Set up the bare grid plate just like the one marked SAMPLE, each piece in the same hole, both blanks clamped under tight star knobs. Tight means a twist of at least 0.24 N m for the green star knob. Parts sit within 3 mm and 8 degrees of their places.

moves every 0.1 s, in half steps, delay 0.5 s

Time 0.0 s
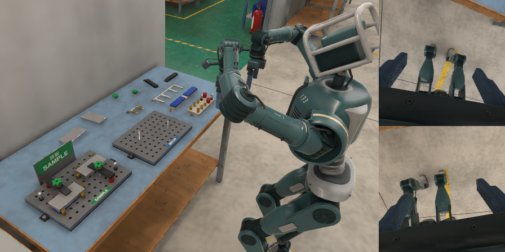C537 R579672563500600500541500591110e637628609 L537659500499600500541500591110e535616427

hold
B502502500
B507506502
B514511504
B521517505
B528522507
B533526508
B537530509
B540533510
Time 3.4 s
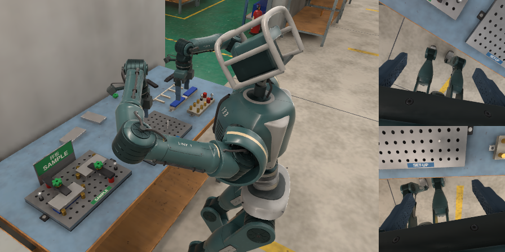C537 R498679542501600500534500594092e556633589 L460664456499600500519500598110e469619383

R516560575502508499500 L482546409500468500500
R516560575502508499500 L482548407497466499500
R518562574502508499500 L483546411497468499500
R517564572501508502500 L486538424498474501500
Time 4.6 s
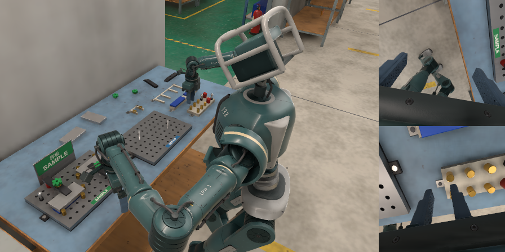C537 R509720591501600500550499587029e582651592 L450692403500600501454500589110e492643343

hold
hold
R499504498
R501512496
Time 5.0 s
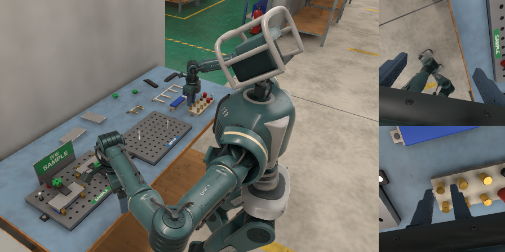C537 R510725594501600500551499586029e582652592 L450692403500600500454500589110e492643343

R501520496
R499524498
R500522500
R500516500e492496503
R500510500
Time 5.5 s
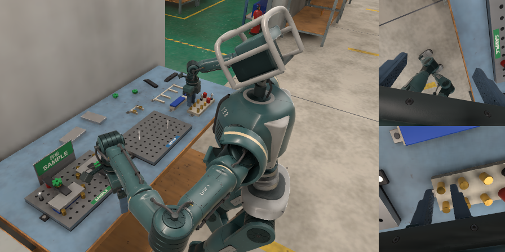C537 R510726594501600500551499586029e582652592 L450692403500600500454500589110e492643343

R498504501
hold
R500500500
hold
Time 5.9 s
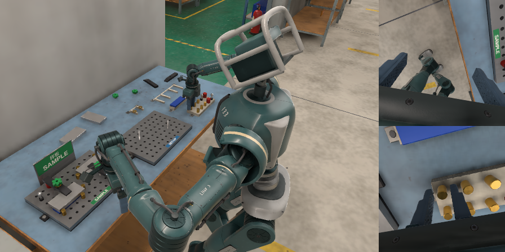C537 R510731594501600500551499586029e581652592 L450692403500600500454500589110e492643343

hold
R500500500500500500472
hold
hold
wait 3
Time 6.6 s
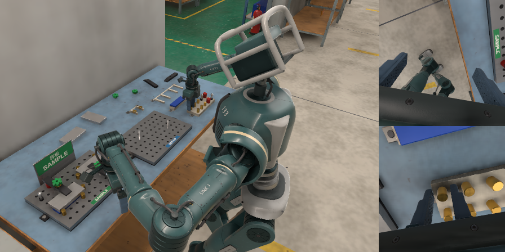C537 R510732594501600500551499586029e580652592 L450692403500600500454500589110e492643343

R500496500
R500486500
R500476500
R500470500
R493464487
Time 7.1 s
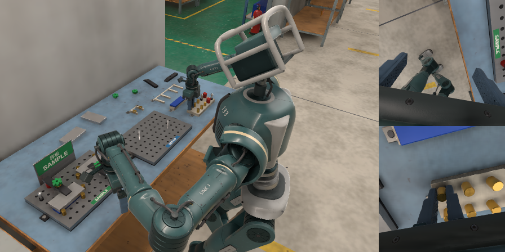C537 R510732594501600500551499586015e580652592 L450692403500600500454500589110e492643343

R480456462
R467456437
R457466420
R452478413e439484501
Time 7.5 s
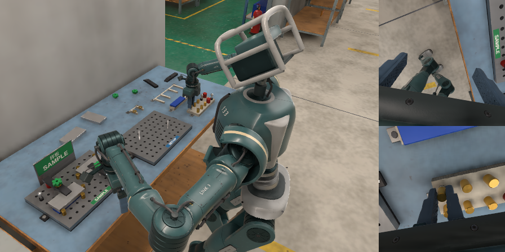C537 R510728594501600500551499586015e581651592 L450692403500600500454500589110e492643343

R451486409e432480499
R451488409e426482494
R453492409e425486491
R452494407e418488485
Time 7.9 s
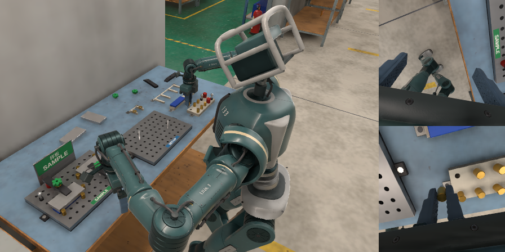C537 R505719584501600501551499586015e579650593 L450692403500600500454500589110e492643343

R450496407e414488478
R451498409
R451500409
R453502409
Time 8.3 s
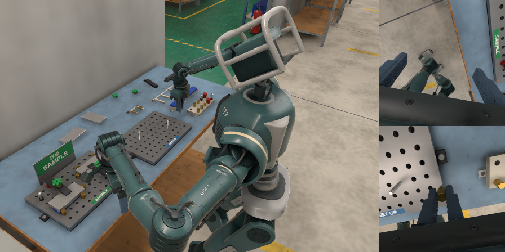C537 R494716564502600501551498586015e563647592 L450692403500600500454500589110e492643343

R451504409
R451506409
R451508409499502503500e421498439
R453510409e426504435
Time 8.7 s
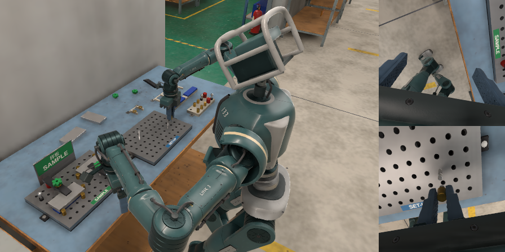C537 R483715544502600501551498586015e544644587 L450692403500600500454500589110e492643343

R453514409e430508429
R455524416e439516430
R461532427
R474532450
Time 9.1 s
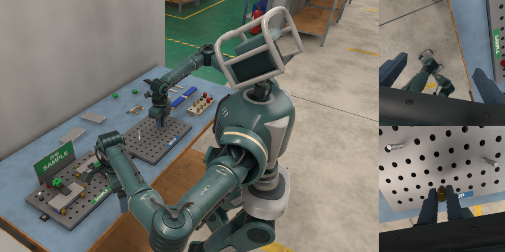C537 R473716524502600501551498586015e525645577 L450692403500600500454500589110e492643343

R488522479
R497512497
hold
hold
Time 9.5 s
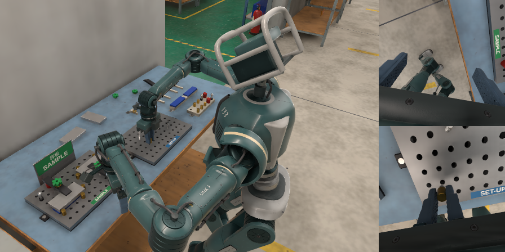C537 R463721505501600501552499586015e510646562 L450692403500600500454500589110e492644343

hold
R501502502
R503504501
R504506501
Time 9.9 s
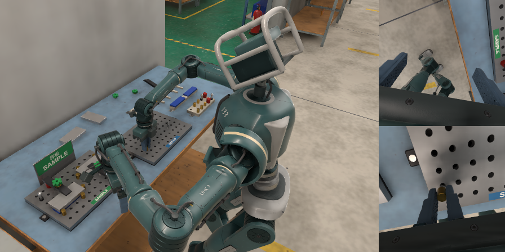C537 R460725500501600500552499586015e506650556 L450692403500600500454500589110e492643343

R502508499
R500510500
R500510500
R500508500
R500508500
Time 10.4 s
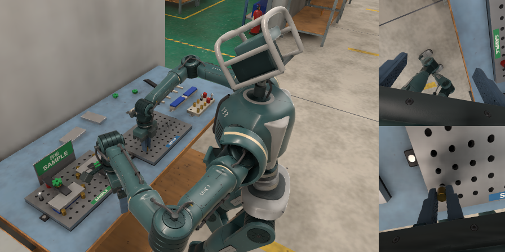C537 R460726500501600500552499586015e506650556 L450692403500600500454500589110e492644343

R500510500
R500510500
R500510500
R500510500
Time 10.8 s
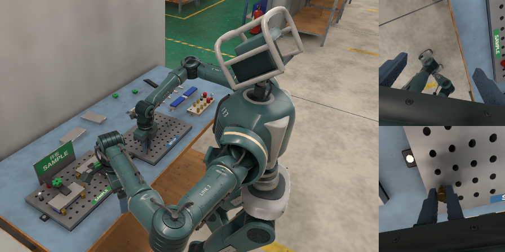C537 R461728500501600500552499586015e506651556 L450692403500600500454500589110e492644343

hold
R500504500
hold
hold
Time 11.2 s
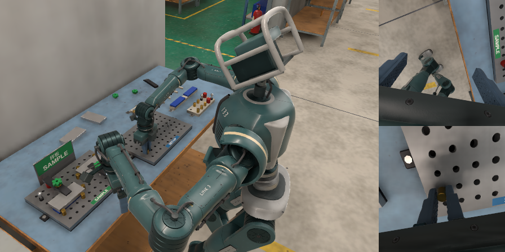C537 R461730500501600500552499586015e506652556 L450692403500600500454500589110e492644343

R500502500500500500513
R500498500
R500484500
R503468503
R518462526
R533462552
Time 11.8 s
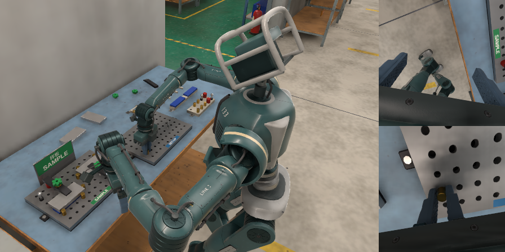C537 R461731500501600500552499586015e505653555 L450692403500600500454500589110e492643343

R547470572
R554480581
R557488584
R558492586e575486562
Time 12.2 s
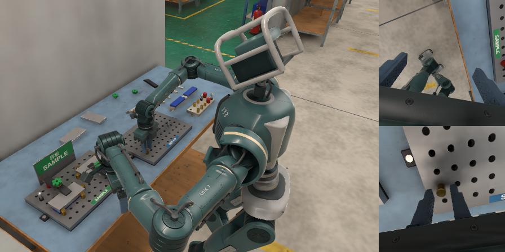C537 R461726501501600500552499586028e506651556 L450692403500600500454500589110e492644343

R558496586
R556496586
R556498586
R558500586
